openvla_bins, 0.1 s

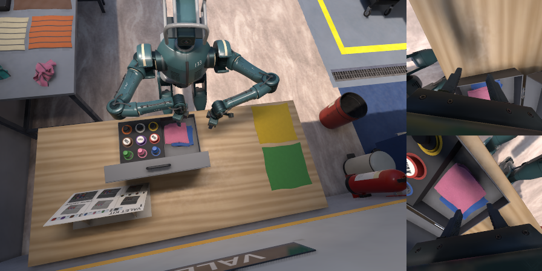R -130 -91 1226, -4 38 92, 35 -86 37, 56. L 52 -78 1238, -13 30 94, -28 90 -33, 56. Base. Camera 1287, 10 -31 -94

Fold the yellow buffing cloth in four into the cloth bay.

133 129 128 130 122 117 130 135 126 130 128 125 117 130 128 128 128
